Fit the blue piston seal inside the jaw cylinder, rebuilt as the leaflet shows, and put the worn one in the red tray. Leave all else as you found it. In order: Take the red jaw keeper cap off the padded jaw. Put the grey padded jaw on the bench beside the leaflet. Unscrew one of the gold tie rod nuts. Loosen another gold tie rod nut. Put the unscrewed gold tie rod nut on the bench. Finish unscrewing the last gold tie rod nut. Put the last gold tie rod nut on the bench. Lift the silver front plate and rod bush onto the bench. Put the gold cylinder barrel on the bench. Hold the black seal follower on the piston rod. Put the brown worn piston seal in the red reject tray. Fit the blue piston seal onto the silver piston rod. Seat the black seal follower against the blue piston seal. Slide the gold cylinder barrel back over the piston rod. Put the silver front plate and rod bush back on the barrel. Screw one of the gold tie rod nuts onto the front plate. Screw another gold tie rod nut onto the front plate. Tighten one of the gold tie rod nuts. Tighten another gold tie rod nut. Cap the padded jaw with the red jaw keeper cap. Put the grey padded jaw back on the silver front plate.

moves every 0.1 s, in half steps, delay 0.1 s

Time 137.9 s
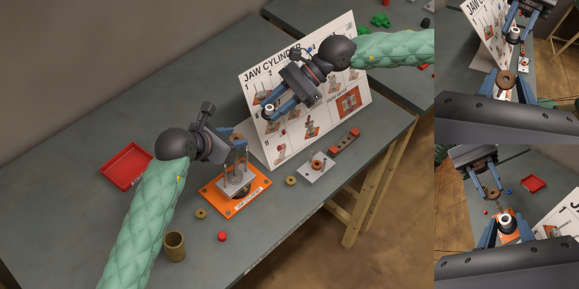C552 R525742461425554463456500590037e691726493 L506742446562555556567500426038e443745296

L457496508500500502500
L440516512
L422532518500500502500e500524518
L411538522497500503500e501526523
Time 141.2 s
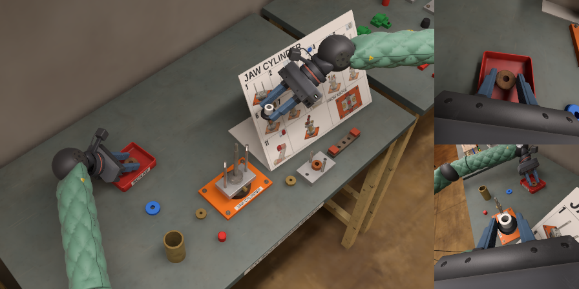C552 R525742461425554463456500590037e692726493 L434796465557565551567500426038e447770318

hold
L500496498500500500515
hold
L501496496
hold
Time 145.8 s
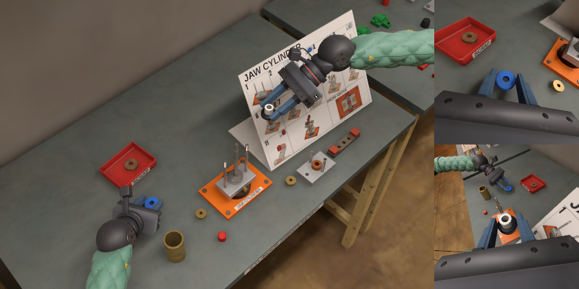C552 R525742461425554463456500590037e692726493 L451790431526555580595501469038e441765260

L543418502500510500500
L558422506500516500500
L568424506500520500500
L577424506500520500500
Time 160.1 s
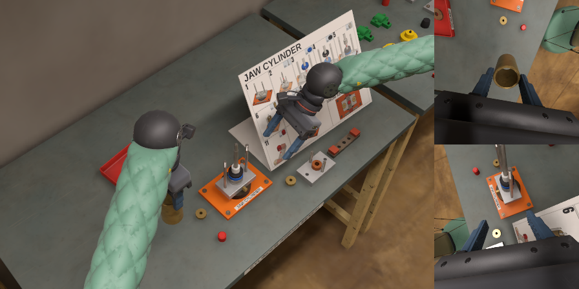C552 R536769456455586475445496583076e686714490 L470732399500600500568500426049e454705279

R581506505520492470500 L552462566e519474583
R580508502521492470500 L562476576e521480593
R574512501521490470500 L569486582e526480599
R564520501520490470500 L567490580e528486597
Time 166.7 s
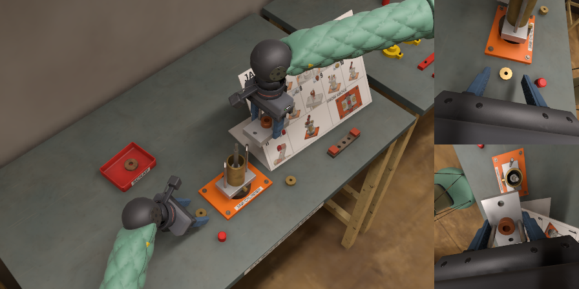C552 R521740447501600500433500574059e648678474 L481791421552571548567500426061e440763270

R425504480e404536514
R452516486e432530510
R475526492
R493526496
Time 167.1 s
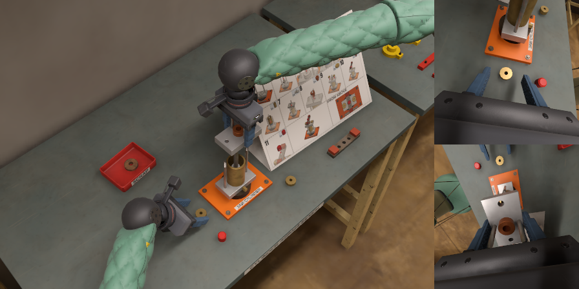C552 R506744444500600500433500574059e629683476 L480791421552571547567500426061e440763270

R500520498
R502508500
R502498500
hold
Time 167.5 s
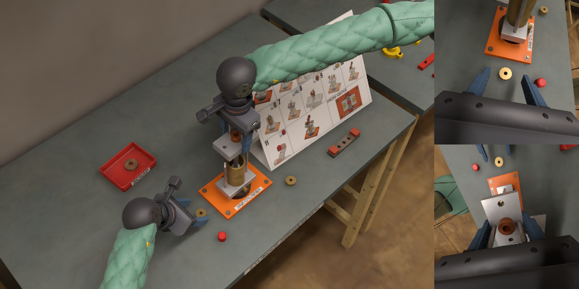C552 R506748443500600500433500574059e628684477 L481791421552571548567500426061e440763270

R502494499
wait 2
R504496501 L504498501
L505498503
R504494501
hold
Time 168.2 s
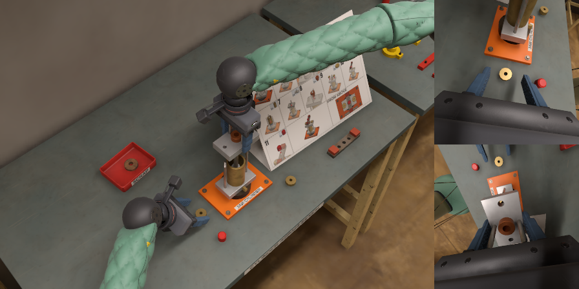C552 R506748444500600500433500574059e628684477 L481791422552571547567500426061e440763271

hold
hold
R502496499
R504498501
R504502501
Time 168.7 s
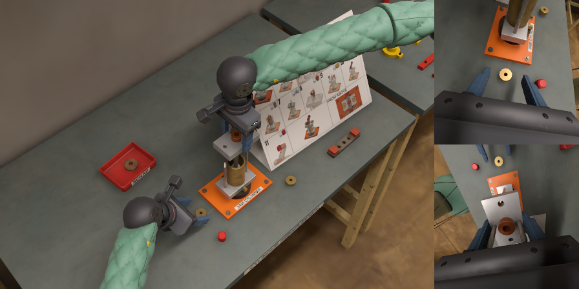C552 R506748444500600500433500574059e629684477 L481791422552571548567500426061e440763271

R502506500
R502506499
R502506499
R502506499
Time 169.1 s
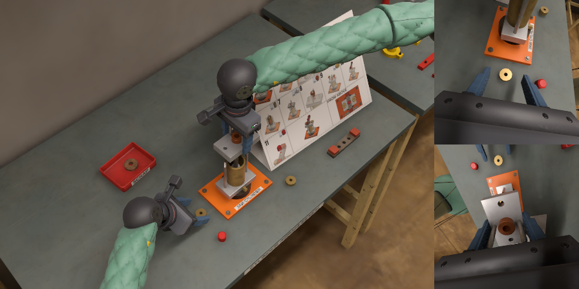C552 R506750444500600500433500574059e628685477 L481791422552571547567500426061e440763271

R502508499 L502496499
R502508499
R502506499
R502506499
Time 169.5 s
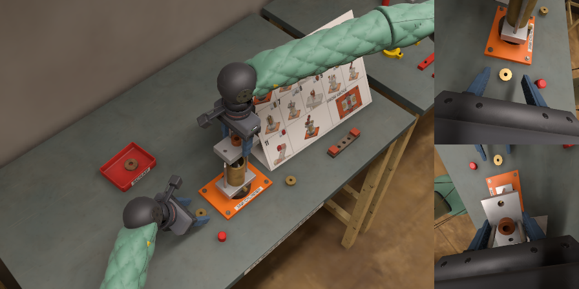C552 R506752444500600500433500574059e628685477 L481791422552571548567500426061e440763271

R502506500e484516508
R502506500
R502508499
R502506499
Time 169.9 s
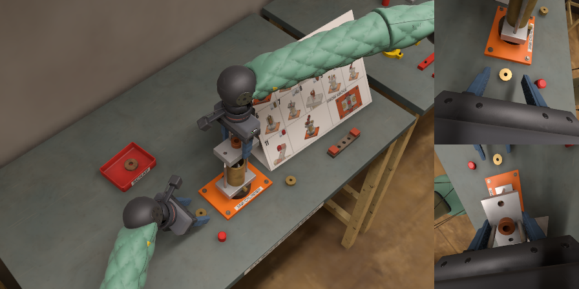C552 R506755444500600500433500574059e628687478 L481791422552571547567500426061e440763271

R502506499
R502506499
R502506500
R502506500
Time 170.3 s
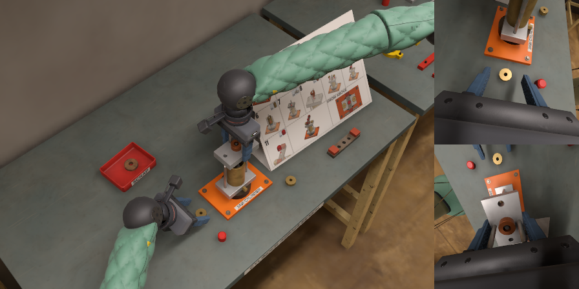C552 R506757444500600500433500574059e627687479 L481791422552571548567500426061e440763271

R502506499
R502506499
R502506499
R502508499
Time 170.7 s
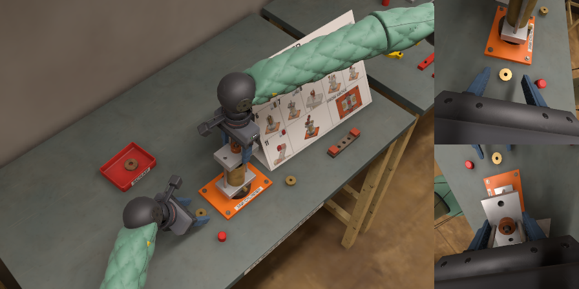C552 R506760444500600500433500574059e627688479 L481791422552571548567500426061e440763271

R502508499
R502506499
R502506499
R502504500
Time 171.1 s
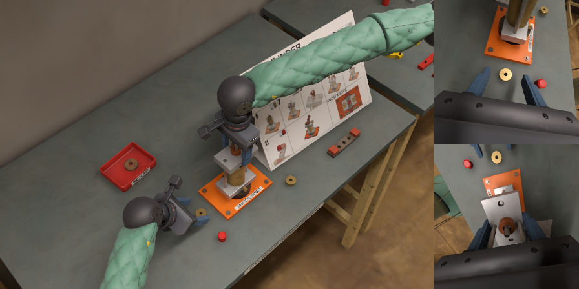C552 R506762444500600500433500574059e627688479 L481791422552571547567500426061e440763271

R500502500
R502500499e484516506
R504500499
hold
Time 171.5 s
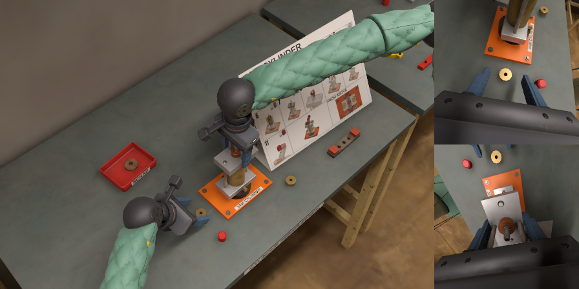C552 R506764444500600500433500574059e626689480 L481791422552571548567500426061e440763271

R502496500
R502498500
R502500499
R502500499
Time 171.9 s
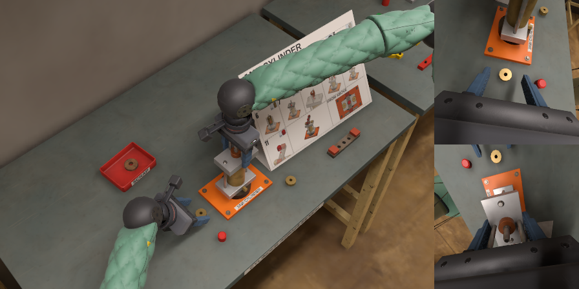C552 R506765444500600500433500574059e626690480 L481791422552571548567500426061e440763271

hold
hold
hold
R502502499500502500500
R502508499
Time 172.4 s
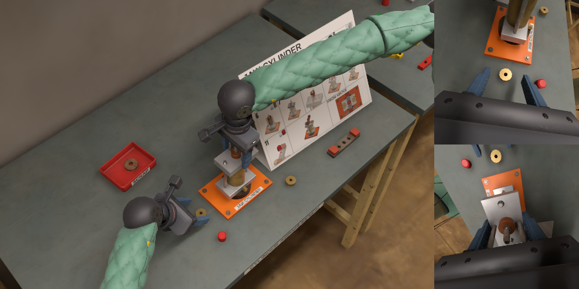C552 R506765444500600500433500574059e626690480 L481791422552571547567500426061e440763271

R502510499
R502508500
R502504499
hold
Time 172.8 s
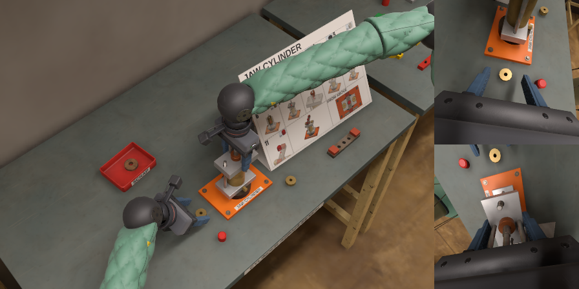C552 R506768444500600500433500575059e626691481 L481791422552571548567500426061e440763271

hold
hold
R502500499500500500514
R502500499500500500513
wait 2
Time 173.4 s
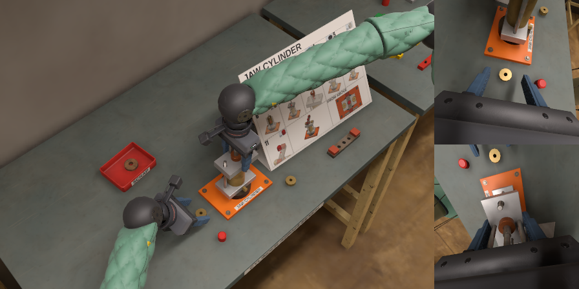C552 R506768444500600501434499575072e626691481 L481791422552571548567500426061e440763271

R502498500
hold
R509494506
R521490515
R540484532
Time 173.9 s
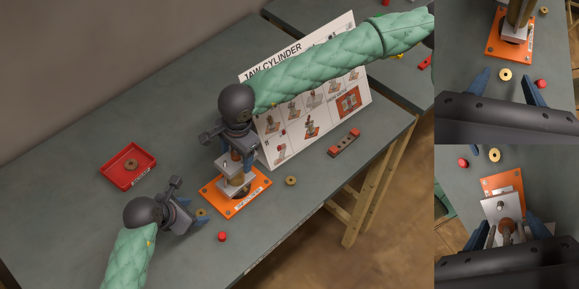C552 R507768445500600501433500575072e628691481 L481791422552571548567500426061e440763271

R555478546e552520523
R566476551495500505500e573534532
R572482544487500513500e594548537
R573492532481500520500e608564540
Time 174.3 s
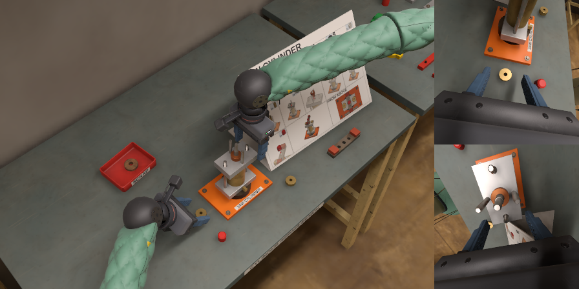C552 R519764454497600498434500575072e647696487 L481791422552571548567500426061e440763271

R566506516478500524500
R560520500477500525500
R553532486477500525500
R548542479477500525500
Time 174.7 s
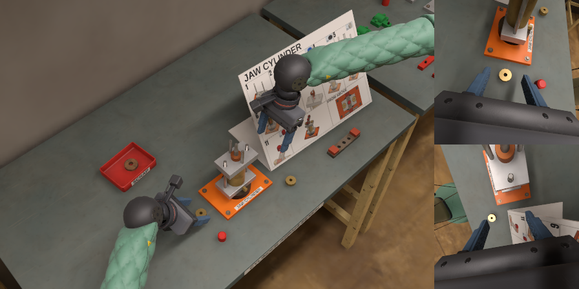C552 R532767457479596482433499575072e670712493 L481791422552571547568500426061e440763271

R547548474476498525500
R545550476476498525500
R538552478477500525500e569570502
R531554483478500524500e563552496
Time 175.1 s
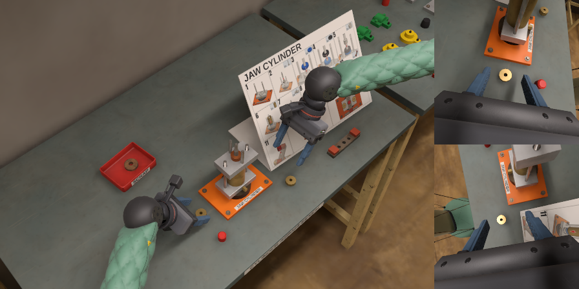C552 R542778452462586466433500574072e690730494 L481791422552571547567500426061e440763271

R520554486478500522500e544544496
R510546492483500519500e529536499
R505536495487500513500e515516499
R500520498492500508500e502500500
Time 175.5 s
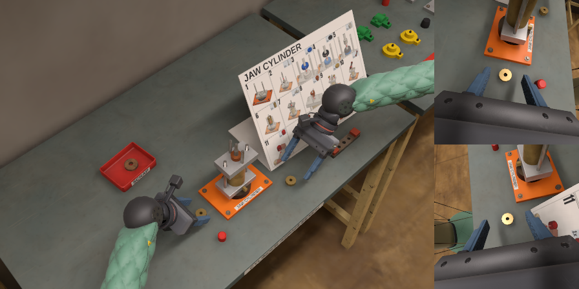C552 R546789450449573455433500574072e699737493 L481791422552571547567500426061e440763271

Re493498503
hold
hold
hold
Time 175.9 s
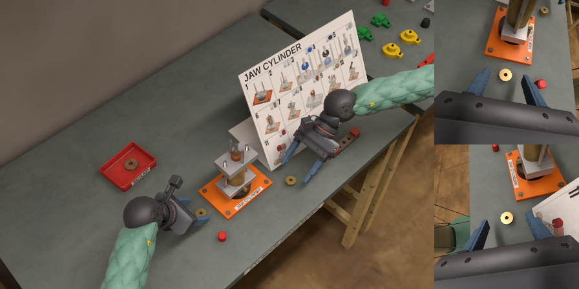C552 R546791450448571453433500574072e699737493 L481791422552571547567500426061e440763271

hold
R499498496
hold
hold
hold
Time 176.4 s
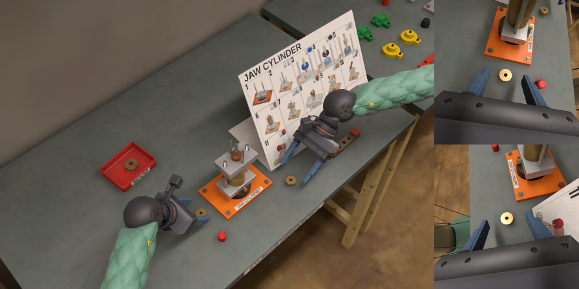C552 R545791450448571453433500574072e699737493 L481791422552571547567500426061e440763271

R494510490500500500474 L501496496502500500484
R490524483
R486530480
R489524485
R494514490
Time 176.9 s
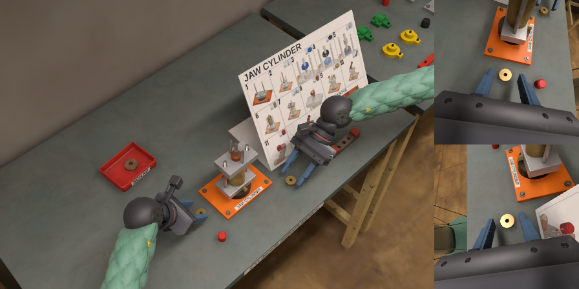C552 R543797447448571452433500574046e694736494 L481791422552571548567501426045e440763270

hold
R501498496
hold
hold
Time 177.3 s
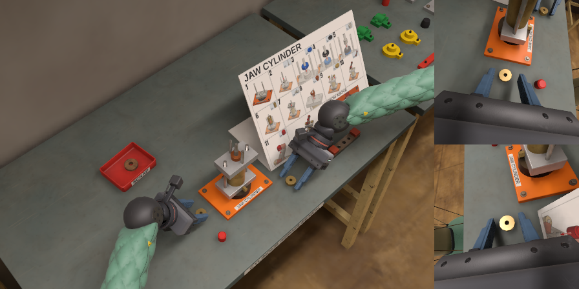C552 R543798447448571453433500574046e694735494 L481791422552571548567501426045e440763270

hold
hold
hold
L499498496
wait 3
L505512503
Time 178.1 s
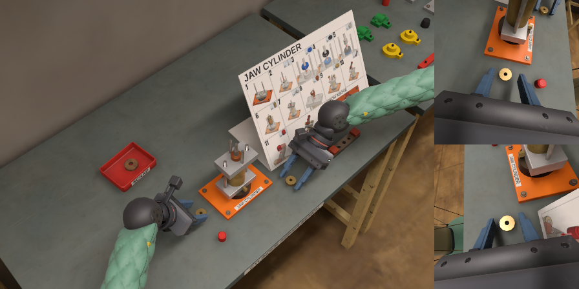C552 R543798447448571453433500574046e694735494 L481791422552571548567501426045e440764270

L512526509e499510520
L514530510
L511524507
L507516504
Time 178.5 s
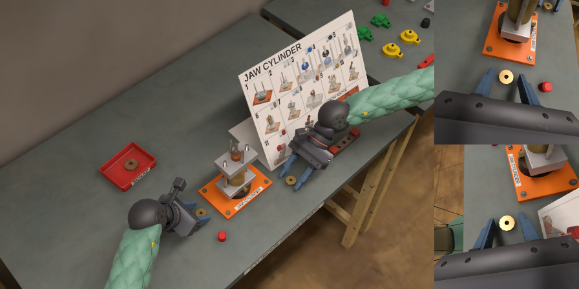C552 R543798447448571453433500574046e694735494 L483797424552571548567501426045e440764272

hold
hold
hold
L501482496
L501468496
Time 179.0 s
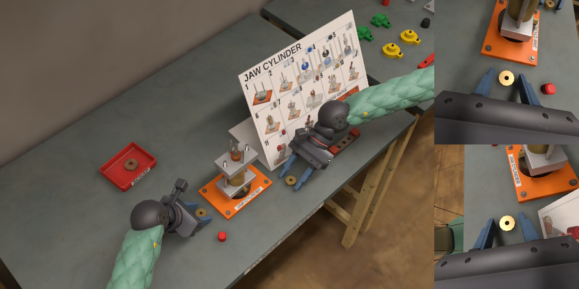C552 R543798447448571453433500574046e694735494 L484798424552571548567501426045e440766273

L500462498
L500468498
L500480498
hold
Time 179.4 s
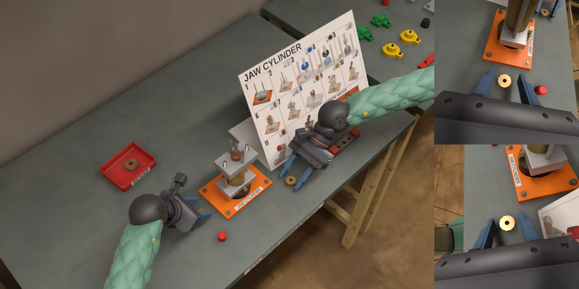C552 R543798447448571453433500574046e694735494 L484791424552571548567501426045e440763273

hold
hold
L494496490
L489496485
L487498485
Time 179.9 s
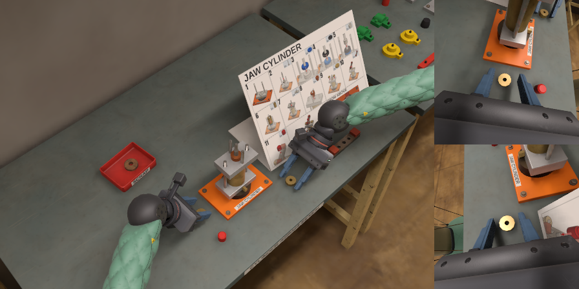C552 R543798447448571453433500574046e694735494 L483791423552571548568501426045e440763272

L489498487
hold
hold
hold
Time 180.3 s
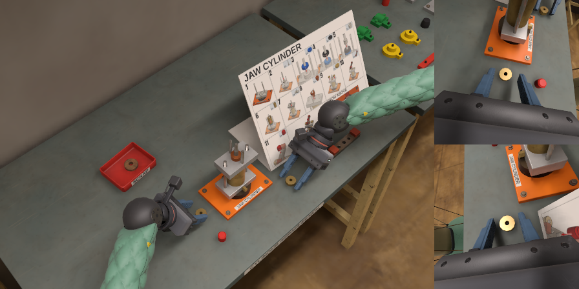C552 R543798447448571453433500574046e694735494 L481791422552571548567501426045e440763270

hold
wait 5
L505512503
L512526509
L514530510e499510520
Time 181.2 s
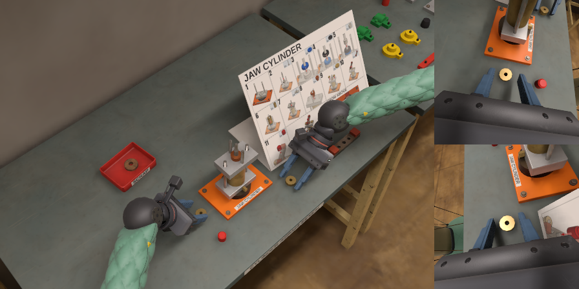C552 R543798447448571453433500574046e694735494 L482793423552571548567501426045e440765271

L513524507e500508518
L509514504
hold
hold
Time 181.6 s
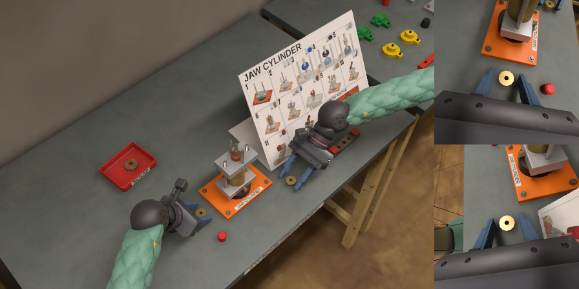C552 R543798447448571453433500574046e694736494 L484798424552571548567501426045e440765273

L499498496
hold
hold
R500498498500500500460 L500496498500500500460
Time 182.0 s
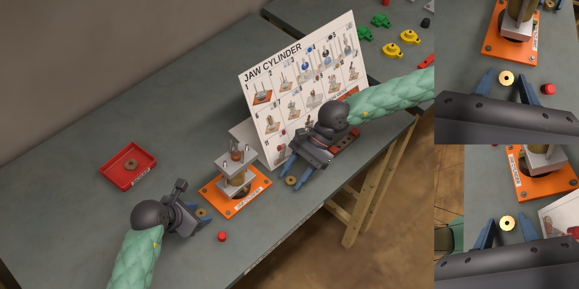C552 R543798447448571453433500574046e694736494 L484798424552571548567501426045e440765273

R500496498500500500460 L500496498500500500460
R500496498502500500460 L500498498500500500460
R500496498502500500490 L501498496500500500490
R501488496500500500490 L501488496500500500490
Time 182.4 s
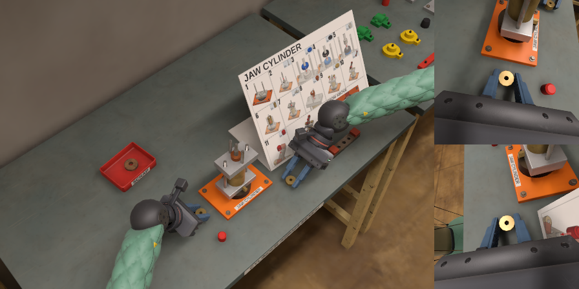C552 R542798447448571453433499574028e694736494 L484798424552571548567501426028e440765273

R501470496500500500490 L500470498500500500490
R500446498 L500444498
R500422498 L501422496
R501406496 L501408496
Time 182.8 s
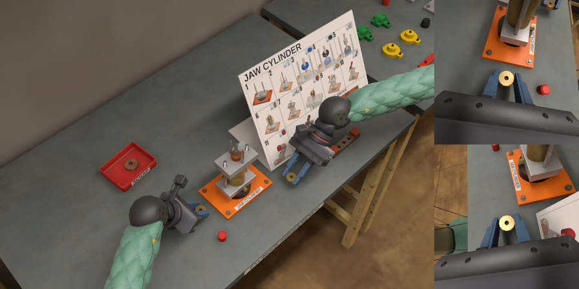C552 R542793447448571453433500574028e695734494 L484792424552571548567500426028e440763273

R501396496 L500398498e502458519
R501396496e492476498 L500396498e505454515
R499394496 L502394499e503458521
R492406498 L508406502e504462526
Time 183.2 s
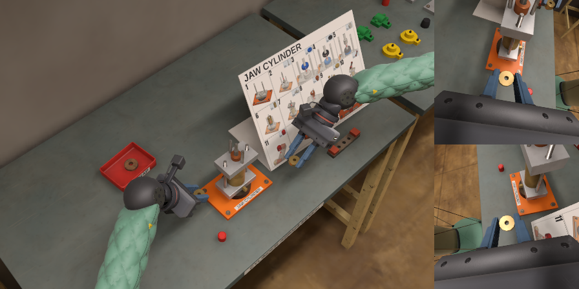C552 R543769447448571453433499574028e696728492 L484769424552571548568500426028e440751275

R480416499 L516418510
R466434498 L526434521
R449452500 L540452532
R434470501 L548470542
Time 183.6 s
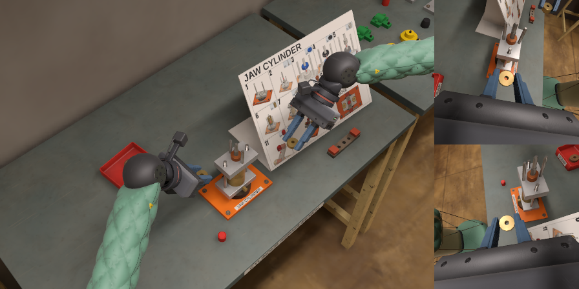C552 R537754447448571453433500574028e689719491 L488754428552571548567500426028e442744282

R423484502 L554482548
R419490503 L549492543e507492557
R423492502500500502500 L535504527e505496538
R434496499 L521514513
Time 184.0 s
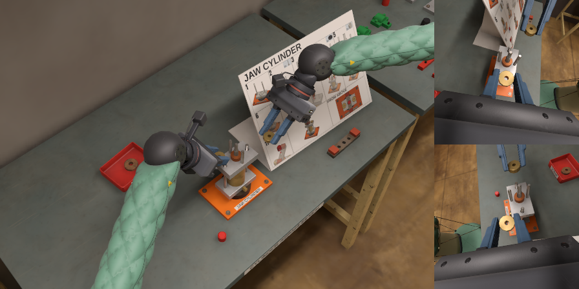C552 R521751449448571453433500574028e673710492 L498751438552571547567500426028e443740292

R453506499 L512522503
R475514500 L502518499
R490522500
R499518498
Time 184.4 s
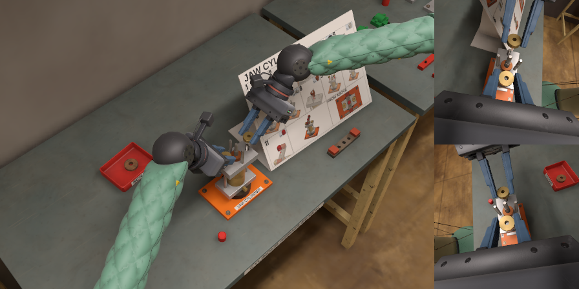C552 R512753449448571453433500574028e666709492 L500756439552571548567500426028e443742293

R501508496 L501496496
hold
hold
hold
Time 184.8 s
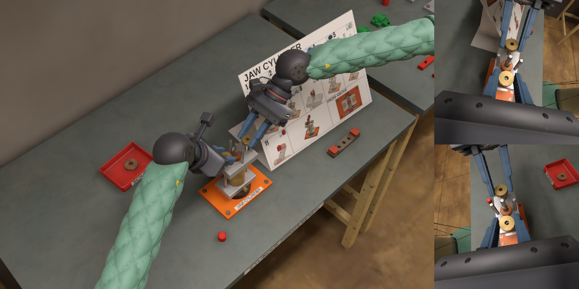C552 R512756449447571452433500574028e666709492 L500755439552571548567500426028e443742292

L500498498
R500498498 L500500498
R501502496 L499502498
R501506496e484512506 L499504496
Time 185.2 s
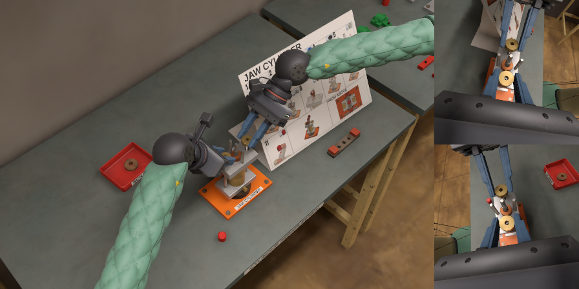C552 R511756449447571453433500574028e666709492 L500756439552571548567500426028e443742293

R501508496e486516509 L501508496
R500508498 L501508496
R500508498 L500508498
R500508498 L500508498
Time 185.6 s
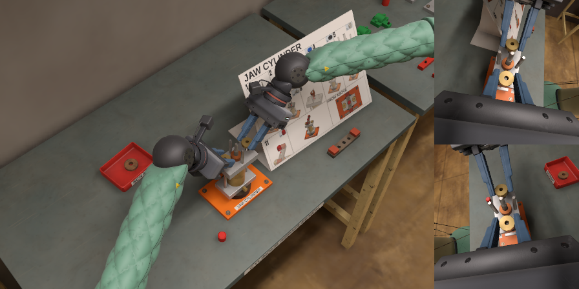C552 R511758449448571453433500574028e666711493 L500758439552571548567500426028e443743292

R501508496 L501508496
R501506496 L501508496
R500502498
hold
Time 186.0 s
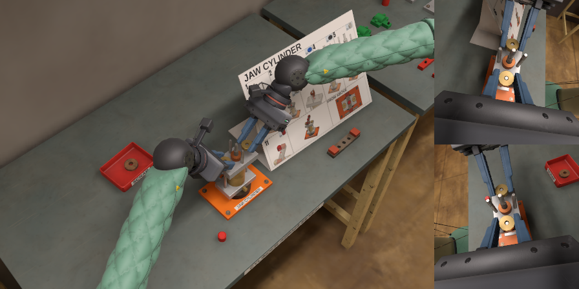C552 R511760449447571453433500574028e666711493 L500760439552571548567500426028e442744292

R501496496
hold
hold
R500496498
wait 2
R501496496500500500514 L500498498500500500515
R501496496500500500506 L500498498500500500506
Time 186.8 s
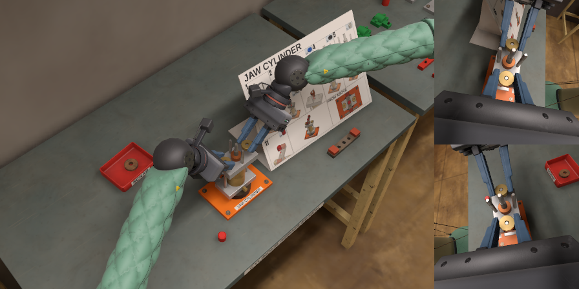C552 R511760449448571452433500574028e665711493 L500760439552571548567500426028e442744292

hold
R500498498
R503500497 L499498498
R508502494 L496500501
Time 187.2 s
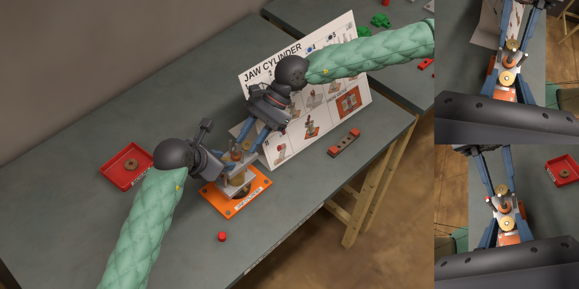C552 R511760449448571452433500574034e665711493 L500761439552571548567500426034e442745292

R514502495 L488502497
R521500507 L480500487
R519500515 L480498479
R505500514 L495498478
